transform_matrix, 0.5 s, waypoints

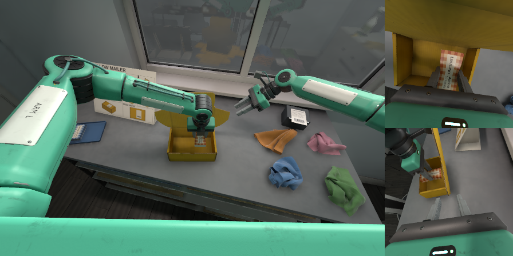R 632 -203 211, -1 71 -71, 100 -1 -2, 40. L 550 -29 120, 16 -1 -99, 0 -100 1, 41. Base. Head 1 50. Camera 133 -1 675, 64 1 -77, 2 -100 0
right matrix: 0.025 1.000 -0.009 0.632 0.708 -0.011 0.706 -0.203 0.705 -0.024 -0.708 0.211; gripper: 0.040
left matrix: 0.987 0.004 0.160 0.550 0.006 -1.000 -0.012 -0.029 0.160 0.013 -0.987 0.120; gripper: 0.041
base: 0.000 0.000 0.000
head: 0.017 0.874

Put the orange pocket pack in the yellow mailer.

right matrix: 0.025 1.000 -0.009 0.633 0.709 -0.011 0.706 -0.203 0.705 -0.024 -0.709 0.210
left matrix: 0.987 0.014 0.163 0.550 0.016 -1.000 -0.010 -0.031 0.162 0.012 -0.987 0.025; gripper: 0.062
